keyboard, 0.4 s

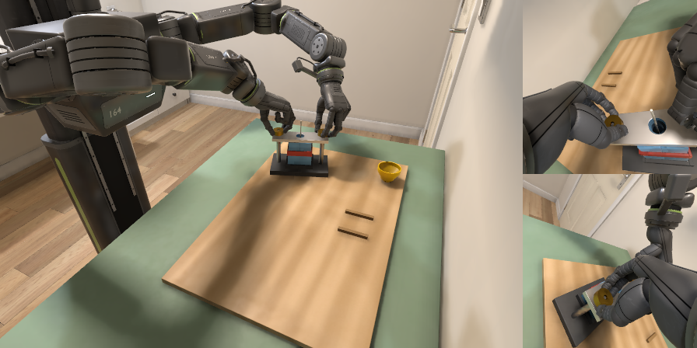R 29 358 719, 12 99 3, 93 -12 34, 19, tips 11 23 104, 20 55 105, 5 54 105, -8 36 47, -18 35 43. L 139 360 704, -22 97 -7, -34 0 94, 15, tips 20 -26 104, 19 -54 105, 1 -53 103, -9 -36 47, -18 -35 42. Base. Camera 1261, -2 57 82, 100 4 0

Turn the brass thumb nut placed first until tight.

R> x15 thumb 1 -1 1 index 0 1 0 middle 0 1 1 L> s1 e3 x14 thumb -2 0 1
